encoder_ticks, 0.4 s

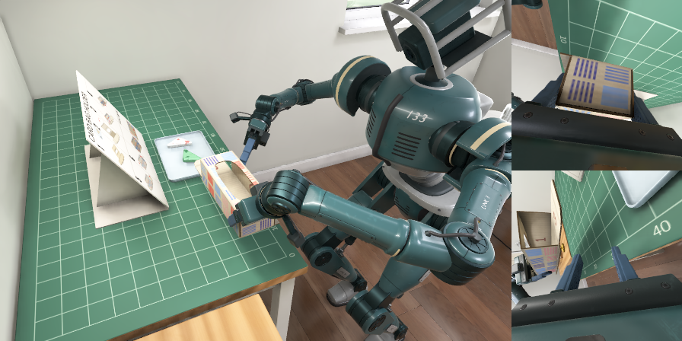R joints -6 62 3 131 -109 45 65, 442 -233 60, 67 55 -50, -15 -56 -82, 49. L joints 87 30 -75 77 -70 75 135, 549 46 127, 1 -61 -79, 100 1 0, 90. Torso joints 265. Base. Camera 818 569 698, -37 -71 -60, -89 45 3
1979,2752,2080,3537,809,2560,2784,49,3035,2393,1194,2923,1250,2898,3589,90,265,0,0,2048

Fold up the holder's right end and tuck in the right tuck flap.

2226,2647,1925,3518,630,2849,3219,49,3044,2392,1199,2917,1257,2908,3590,81,264,0,0,2048
